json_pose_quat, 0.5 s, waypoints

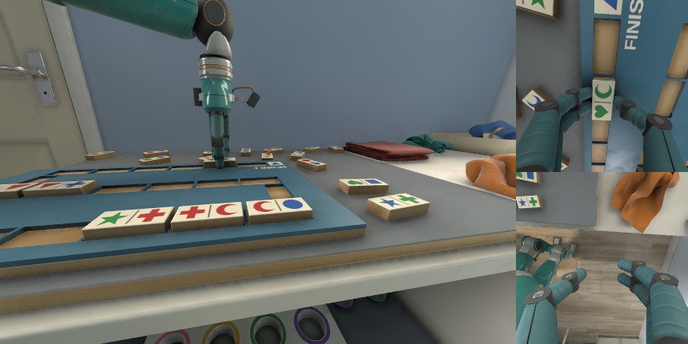R 335 -388 217, -1 0 -100, 37 -93 0, 44, tips 0 -31 146, 12 30 146, -12 30 147. L 526 124 47, 0 2 -100, -97 -26 -1, 26, tips 0 23 146, 12 -21 147, -12 -21 147. Base. Head 6 17. Camera 180 9 126, 95 10 -30, 10 -99 0
{"right": {"position": [0.335, -0.388, 0.217], "rotation": [0.000, -0.982, -0.187, 0.005], "gripper": 0.044, "thumb": [0.000, -0.031, 0.146], "index": [0.012, 0.030, 0.146], "middle": [-0.012, 0.030, 0.147]}, "left": {"position": [0.526, 0.124, 0.047], "rotation": [0.007, -0.793, 0.609, 0.004], "gripper": 0.026, "thumb": [0.000, 0.023, 0.146], "index": [0.012, -0.021, 0.147], "middle": [-0.012, -0.021, 0.147]}, "base": [0.000, 0.000, 0.000], "head": [0.100, 0.301]}

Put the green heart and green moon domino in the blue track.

{"left": {"position": [0.528, 0.126, 0.058], "gripper": 0.045, "thumb": [0.000, 0.031, 0.146], "index": [0.012, -0.032, 0.147], "middle": [-0.012, -0.030, 0.147]}, "head": [0.098, 0.301]}
